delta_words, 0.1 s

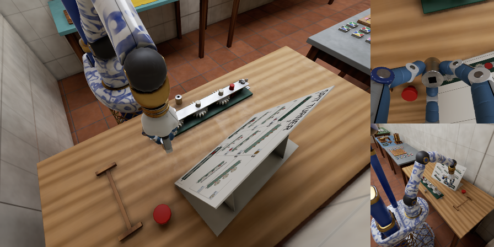R -78 447 248, 0 100 -1, 99 0 -17, 23, tips 0 -19 147, 16 10 147, -17 10 147. Base. Camera 1423, -4 82 57, 100 5 0

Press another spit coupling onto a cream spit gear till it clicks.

R right 30 up 5 away 59 tipaway 1 ccw 3 close 15t500509496i488493494m512493494 B500500500
